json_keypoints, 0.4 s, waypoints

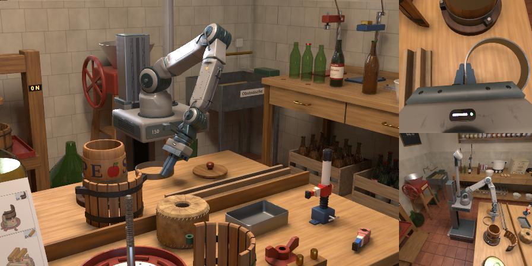R 505 -221 55, 1 -59 -81, -100 -1 -1, 4. Base. Camera 1958 -1068 681, -79 55 -27, 57 82 0
{"arm": {"points": [503.6, -149.4, 151.2, 516.9, -220.5, 54.7, 493.0, -220.7, 54.5]}, "base": [0.0, 0.0, 0.000]}

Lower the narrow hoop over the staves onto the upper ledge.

{"arm": {"points": [520.8, -174.9, 294.6, 533.2, -245.7, 198.0, 513.1, -246.3, 198.0]}}
